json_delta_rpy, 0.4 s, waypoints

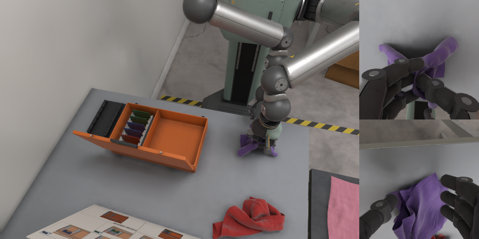R 447 114 71, 32 3 -95, -3 100 2, 55, tips 0 -37 145, 23 36 147, 0 36 147, -23 36 147. L 567 113 102, -12 -1 -99, 7 -100 0, 0, tips 0 5 142, 23 -3 144, 0 -12 147, -23 -4 144. Base. Camera 1040 26 896, -51 -23 -83, -29 95 -9

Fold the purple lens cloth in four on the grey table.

{"right": {"position": {"x": -1.7, "y": -1.0, "z": 0.2}, "rotation": {"roll": 0.1, "pitch": -1.2, "yaw": 0.1}, "thumb": {"thumb_x": 0.0, "thumb_y": -0.4, "thumb_z": 0.0}, "index": {"index_x": 0.0, "index_y": 0.4, "index_z": 0.0}, "middle": {"middle_x": 0.0, "middle_y": 0.4, "middle_z": 0.0}, "ring": {"ring_x": 0.0, "ring_y": 0.4, "ring_z": 0.0}}, "left": {"position": {"x": 0.3, "y": 0.4, "z": 3.1}, "rotation": {"roll": 0.3, "pitch": -0.2, "yaw": 0.0}, "thumb": {"thumb_x": 0.0, "thumb_y": -5.7, "thumb_z": -2.5}, "index": {"index_x": 0.0, "index_y": -0.7, "index_z": 0.1}, "middle": {"middle_x": 0.0, "middle_y": 8.2, "middle_z": -2.5}, "ring": {"ring_x": 0.0, "ring_y": 0.5, "ring_z": 0.1}}}
